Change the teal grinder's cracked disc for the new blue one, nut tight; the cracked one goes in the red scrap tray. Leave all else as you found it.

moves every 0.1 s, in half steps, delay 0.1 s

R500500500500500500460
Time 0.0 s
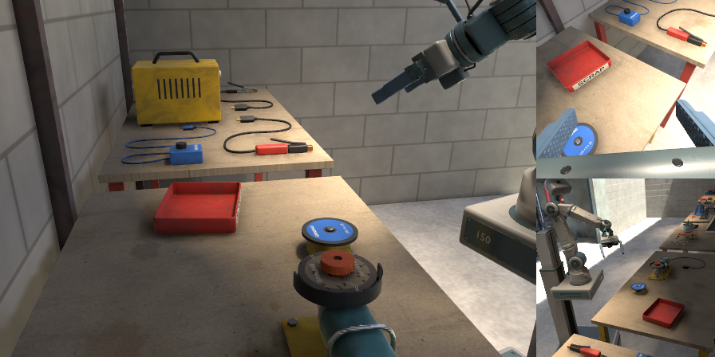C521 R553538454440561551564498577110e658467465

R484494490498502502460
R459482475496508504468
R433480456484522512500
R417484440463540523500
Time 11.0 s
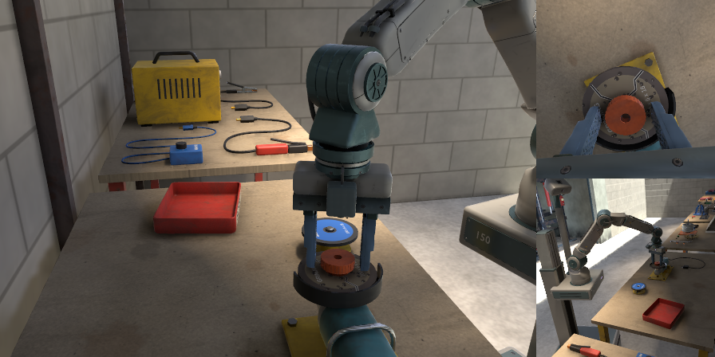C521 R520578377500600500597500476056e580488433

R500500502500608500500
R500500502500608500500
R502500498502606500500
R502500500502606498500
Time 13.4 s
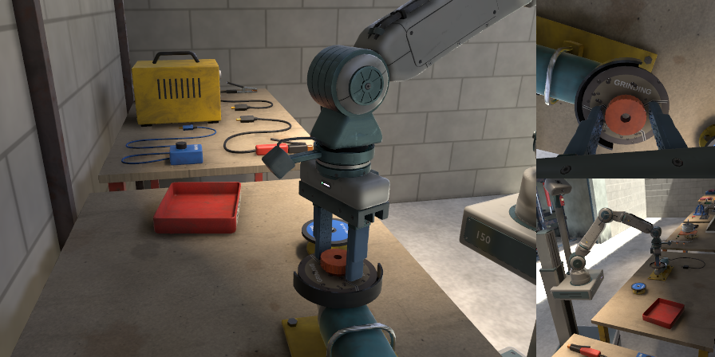C521 R520578377500600500448500585041e595487409

R500500500500500500490
R500500500500476500490
R500500500500432500490
R500500500500402500500
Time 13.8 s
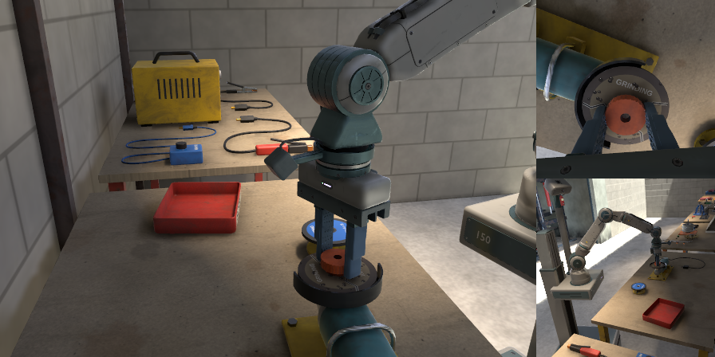C521 R520578377500600500437500577040e595487410

R500500500500394500500
R500500500500392500500
R502498500498392500500
R502498500498392500500
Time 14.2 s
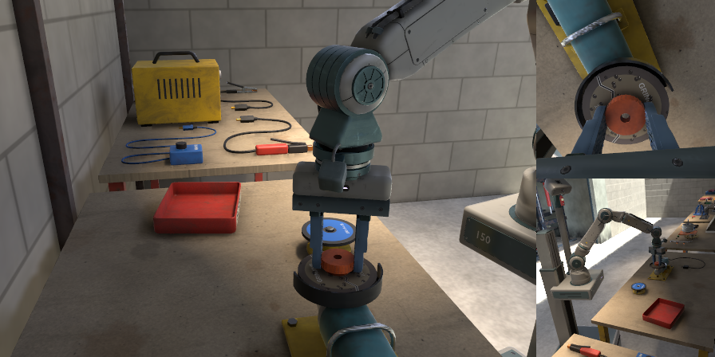C521 R519578378500600500400500509040e592487414

R502498500498392500500
R502498500500392500500
R502498500500392500500
R502498500498392500500
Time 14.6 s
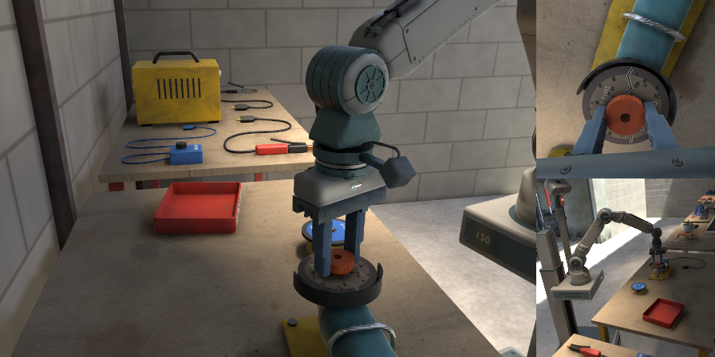C521 R519578378500600500425500434040e590486419

R502498500498392500500
R502498500498392500500
R502498500498392500500
R502498500498392500500
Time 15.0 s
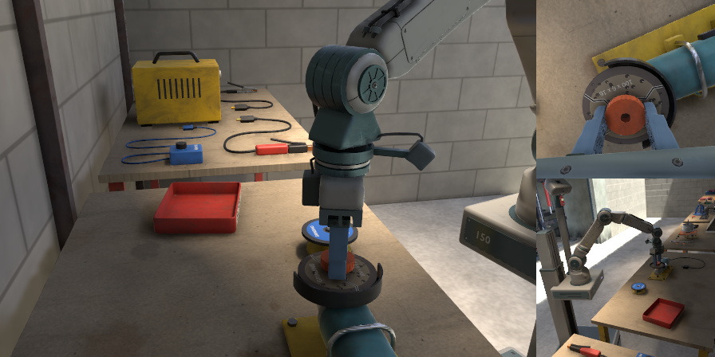C521 R519578377500600500496500400040e587486423

R502498500498394500500
R502498500498394500500
R502498500498392500500
R502498502498392498500
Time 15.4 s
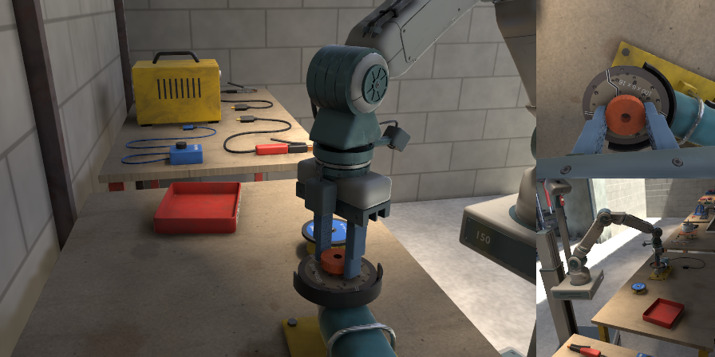C521 R519578377499600500569501427040e584487428

R502498502498392498500
R502498502498392500500
R502498502498392498500
R502498502500392498500
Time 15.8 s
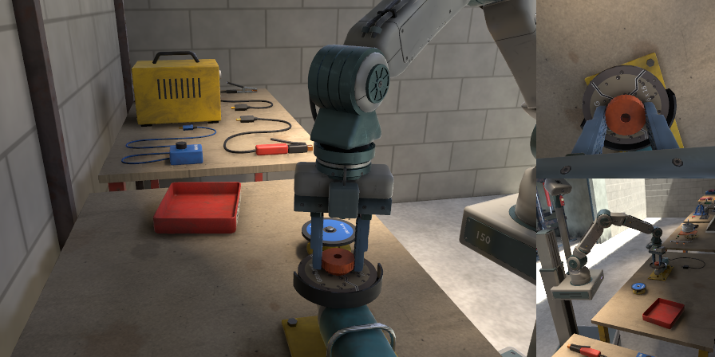C521 R519578377499600500600501500040e581488432

R502498502500392500500
R502498502500394500500
R500498502500394498500e475516527
R500498502500392500500
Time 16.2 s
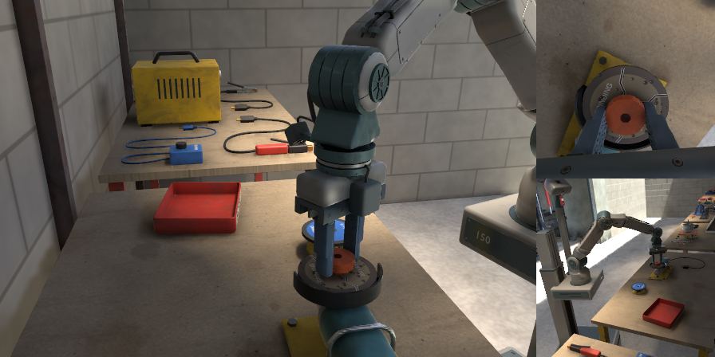C521 R520578377500600500570500572040e577490437

R500498502500392500500
R500498502500392500500
R500498500500392500500
R500496500500392500500
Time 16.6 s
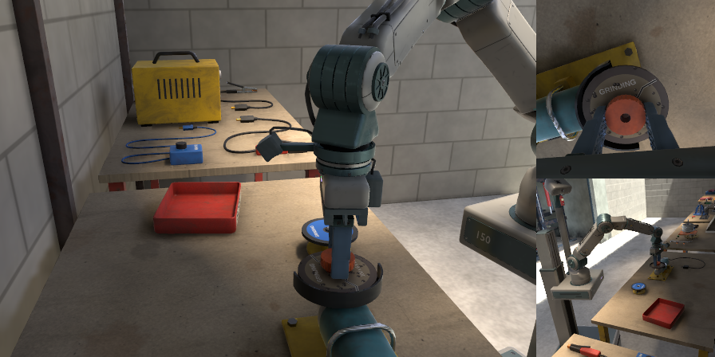C521 R520578377500600500496500600040e572493442

R500496500498392500500
R500496500498416500500
R500496500500460500500
hold
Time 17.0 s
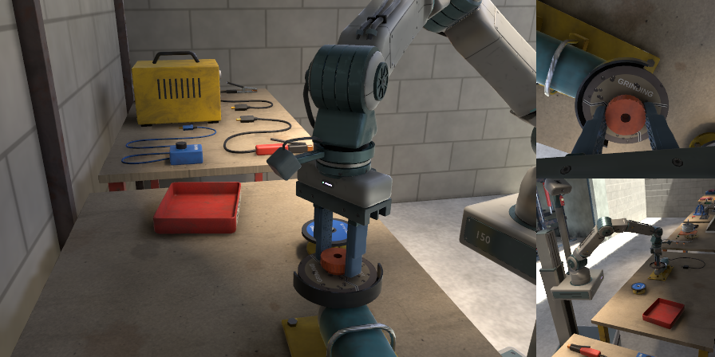C521 R520578377500600500435500576040e568497447

hold
R500496500500500500515
hold
hold
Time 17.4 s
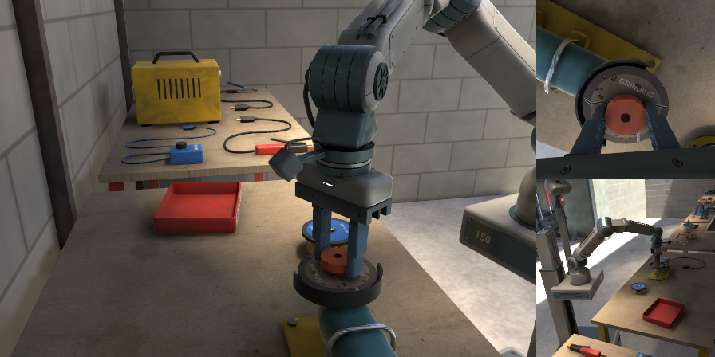C521 R520578377500600500434500575055e568497447

hold
R500502500500508500500
R500502500500544500500
R502500500500584500500
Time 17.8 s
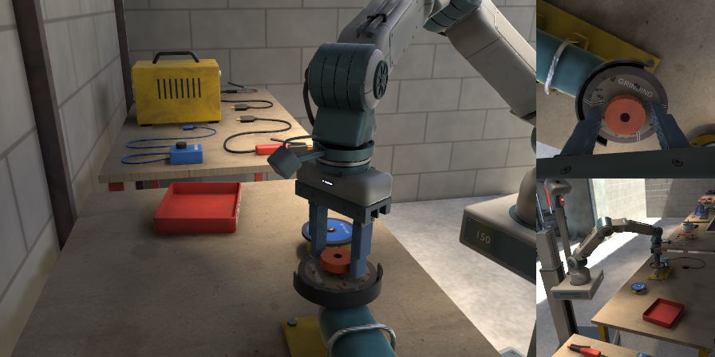C521 R519578377500600500439500579055e568497447

R502500500500604500500e516484484
R500500500500608500500
R498500502500608498500
R500500500500608498500
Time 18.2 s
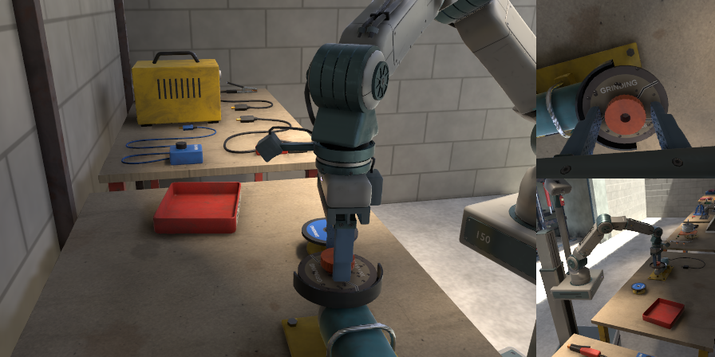C521 R520578377500600500511500599055e572493443

R500500500500608500500
R502500500502608500500
R502500500502606500500
R500500500500606500500
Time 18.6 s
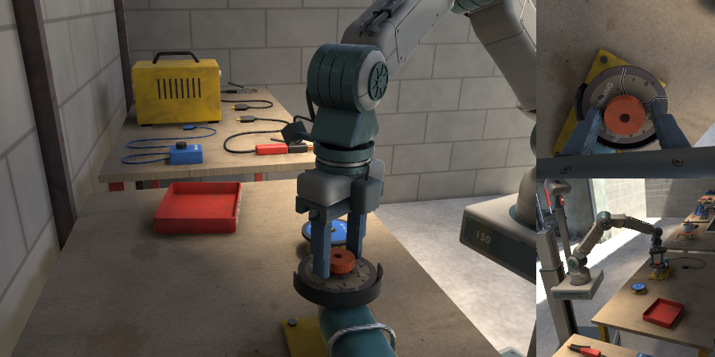C521 R520578377500600500579500561055e576490438

R500500500500608500500
R500500500500608500500
R500500500502606500500
R500498502502606498500
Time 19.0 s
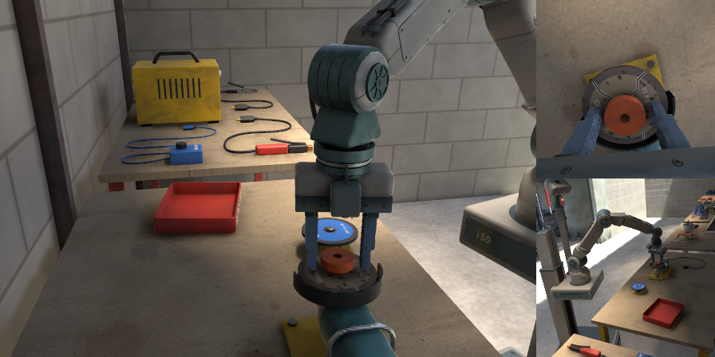C521 R520578377500600500599500485055e580488433

R500500500500608498500
R500500500500608500500
R500500500502608500500
R500500500502608500500
